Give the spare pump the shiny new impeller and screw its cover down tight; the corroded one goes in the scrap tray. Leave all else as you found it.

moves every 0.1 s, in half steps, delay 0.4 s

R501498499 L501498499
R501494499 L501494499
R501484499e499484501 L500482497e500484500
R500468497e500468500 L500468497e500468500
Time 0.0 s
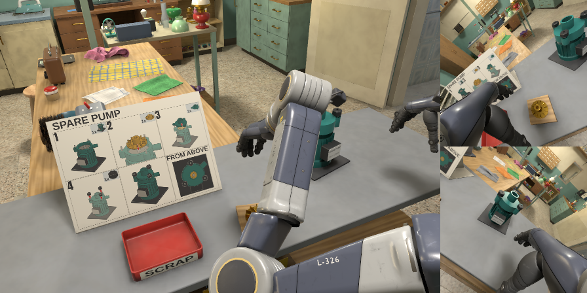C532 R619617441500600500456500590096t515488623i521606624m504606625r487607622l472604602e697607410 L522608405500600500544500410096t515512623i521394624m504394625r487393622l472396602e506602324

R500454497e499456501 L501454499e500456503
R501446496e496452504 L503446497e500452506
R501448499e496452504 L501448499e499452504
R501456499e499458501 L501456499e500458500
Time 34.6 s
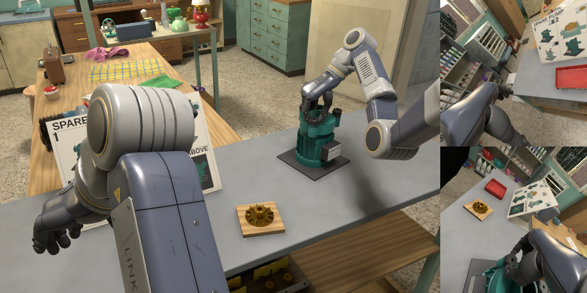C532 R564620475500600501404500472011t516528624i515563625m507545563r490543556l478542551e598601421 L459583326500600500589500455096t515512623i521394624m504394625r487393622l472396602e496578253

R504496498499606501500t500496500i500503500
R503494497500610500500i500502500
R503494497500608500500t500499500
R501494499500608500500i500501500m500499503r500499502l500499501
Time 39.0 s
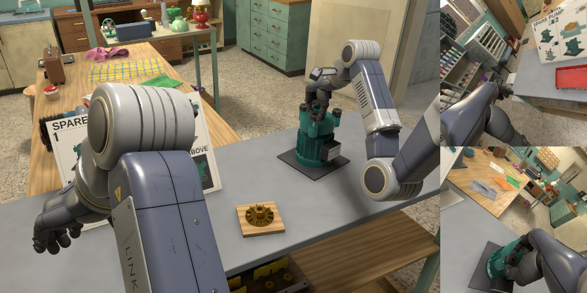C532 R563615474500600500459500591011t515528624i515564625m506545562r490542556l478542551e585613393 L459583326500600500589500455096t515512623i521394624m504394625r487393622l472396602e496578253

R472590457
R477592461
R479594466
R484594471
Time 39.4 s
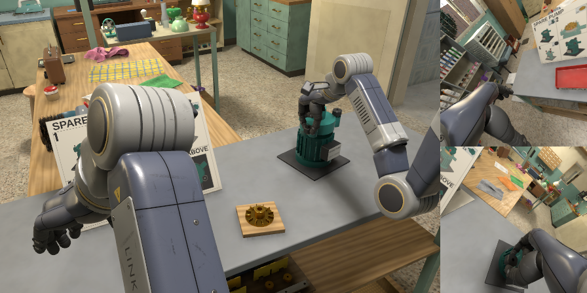C532 R556626463501600500459500591011t514528624i515564625m506545562r490542556l478542551e595618380 L459583326500600500589499455096t515512623i521394624m504394625r487393622l472396602e496578253

R488584478
R493570485
R497548494
R501528499t501512497i502487496
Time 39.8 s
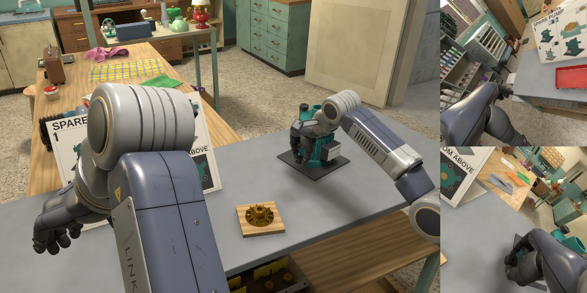C532 R551646455501600500459501591011t514528624i515564625m506545562r490542556l478542551e607619371 L459583326500600500589500455096t515512623i521394624m504394625r487393622l472396602e496578253

R503512500501498501500t500504499i501495499
R501504499501496501500t500499500i500501500
Rt500498500i500502500
R503500500t500497500i500503500
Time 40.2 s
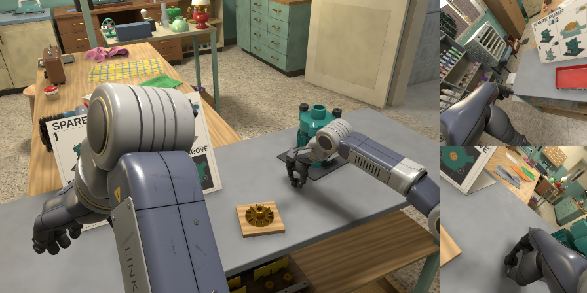C532 R549660452501600500459501591011t514528624i515564625m506545562r490542556l478542551e610619369 L459583326500600500589500455096t515512623i521394624m504394625r487393622l472396602e496578253

Rt500496500i500504500
Rt501493500i500508500m500499505r500499502l501498502
Rt501496501i500506500m500498507r500498506l500499503
Rm500498508r500500505l501498506
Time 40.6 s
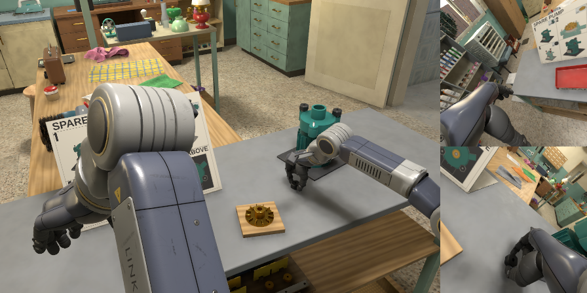C532 R549660452500600500458500591014t514526624i515566626m506545562r490542556l478542551e611619369 L459583326500600500589500455096t515512623i521394624m504394625r487393622l472396602e496578253

Rm500500507r500499503
R501488499r500500502l500500503
R503468500m500501503r500500502l500500502
R506442506500504500500m500500502r500500502l500500502
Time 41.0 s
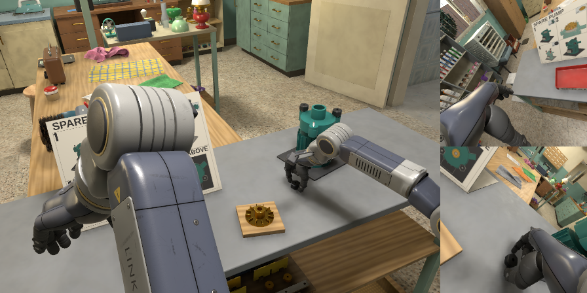C532 R549661452500600500458500591023t515521624i515573626m506544568r490541560l478541554e611619369 L459583326500600500589499455096t515512623i521394624m504394625r487393622l472396602e496578253

R514416514500510500500r500500502
R523402522499516499500r500500502
R529400528499522499500r500500502
R533404532500526500500
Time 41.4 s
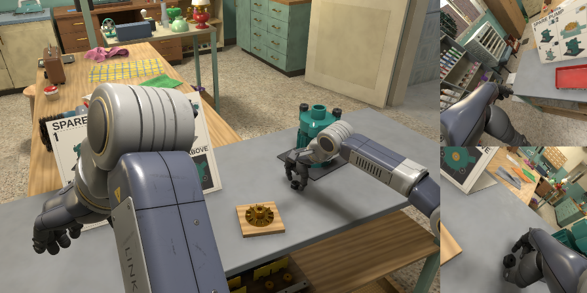C532 R550656452500600500458500591023t515521625i515574626m506544573r490541563l478540558e609619370 L459583326500600500589500455096t515512623i521394624m504394625r487393622l472396602e496578253

R538406536500528500500r500499501
R541412542500530500500
R543420544499534499500
R546434544499536499500
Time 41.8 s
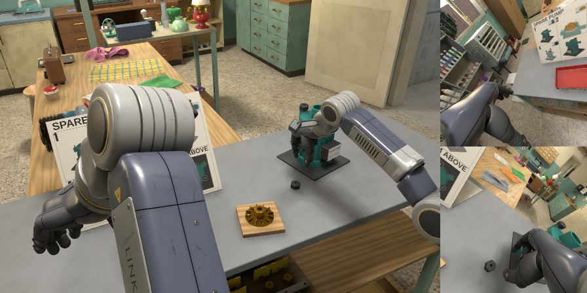C532 R554635457500600500471500596022t515521625i515574626m506543574r490541565l478540559e599619376 L459583326500600500589500455096t515512623i521394624m504394625r487393622l472396602e496578253

R545452546500536500500
R546470547500536500500
R548482546500536500500
R546492544500536500500
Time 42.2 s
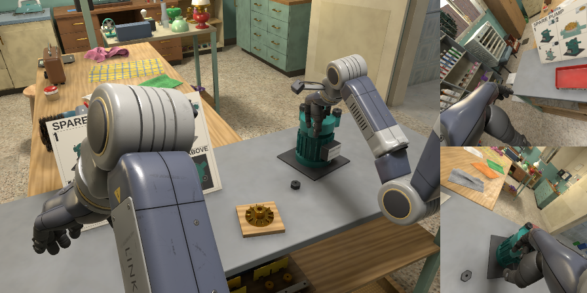C532 R563617466500600500495500600022t515521625i515574626m506543574r490540566l479540559e586615387 L459583326500600500589500455096t515512623i521394624m504394625r487393622l472396602e496578253

R545502546501536499500
R545506546501536499500
R545510543500534500500
R540510539500530500500
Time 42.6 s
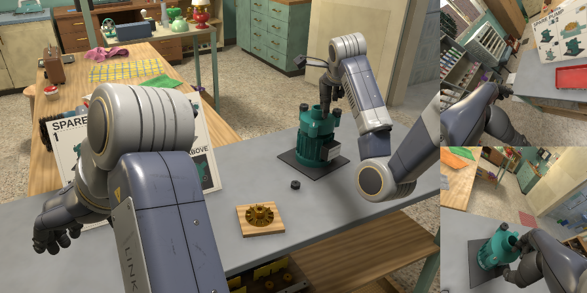C532 R573611476500600499522501598022t515521625i515574626m506543574r490540566l479540559e580610395 L459583326500600500589500455096t515512623i521394624m504394625r487393622l472396602e496578253

R532506530501524499500
R519504518503514500500
R509500505501506501500
R501500499500502500500
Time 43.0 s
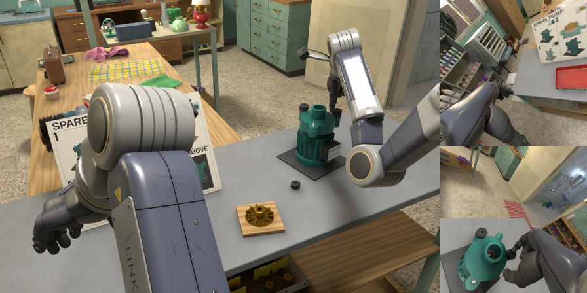C532 R582613486500600499546501589022t515521625i515574626m506543574r490540566l479540559e578607402 L459583326500600500589500455096t515512623i521394624m504394625r487393622l472396602e496578253

R501498499
hold
R501506499
R501520499
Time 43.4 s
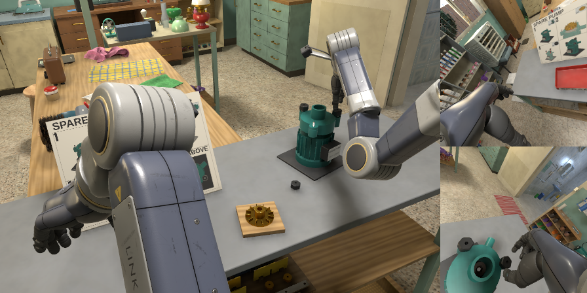C532 R585614490500600500555501584022t515521625i515574626m506543574r490540566l479540559e577606403 L459583326500600500589500455096t515512623i521394624m504394625r487393622l472396602e496578253

R503528497t500510500i500491500
R503526497501500499500t500513500i500488500
R501516499t500509500i500490500
Rt501506498i501495498m500500499
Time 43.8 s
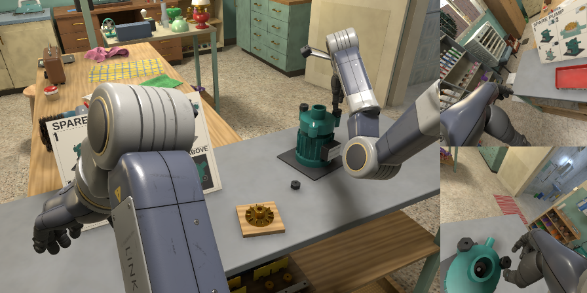C532 R585615490500600500555500584022t515521625i515574626m506543574r490540566l479540559e578607402 L459583326500600500589500455096t515512623i521394624m504394625r487393622l472396602e496578253

Rt502511496i502490496m500500497r500500497l500500498
R503504500t502517494i503484494
Rm500500497r500500497l501500497
R501500499500478500500m500500497r500500497
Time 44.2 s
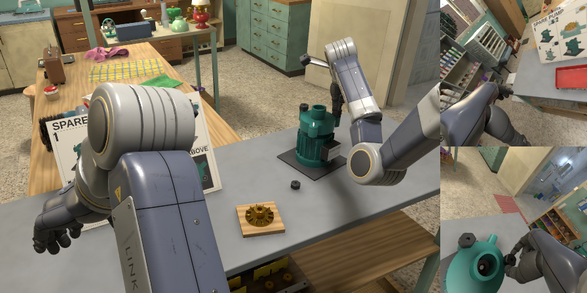C532 R585619490501600500555499584011t515528625i515566626m507543574r490540566l479540559e579608400 L459583326500600500589500455096t515512623i521394624m504394625r487393622l472396602e496578253

R501500501500436500500m500500497r500500497l501501498
R501500501499406501500m500500497l501501498
R503500500500398500500m500500497r500500497l500500498
R503500500500396500500m500500497l500500498
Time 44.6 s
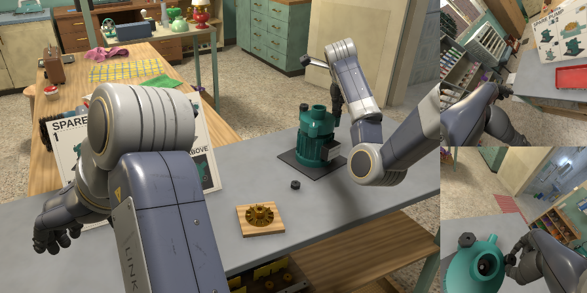C532 R586620489501600500553499585009t515530624i516565625m507544571r490540563l479540557e580609400 L459583326500600500589500455096t515512623i521394624m504394625r487393622l472396602e496578253

R501500499500396500500
R500500500501396501500m500500497r500501498l500501498
R500500500501396501500
R501500499500396500500
